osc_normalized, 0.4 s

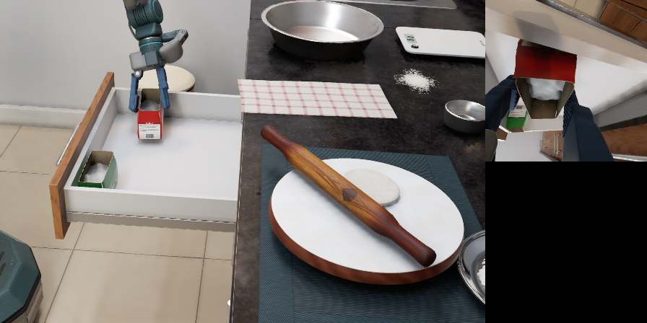R 620 145 77, 26 -55 -79, 96 11 25, 68. Camera 830 -1340 845, 0 85 -53, 100 3 6

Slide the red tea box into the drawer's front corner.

[-0.208, -0.022, 0.002, 0.001, 0.001, -0.131, -0.38]
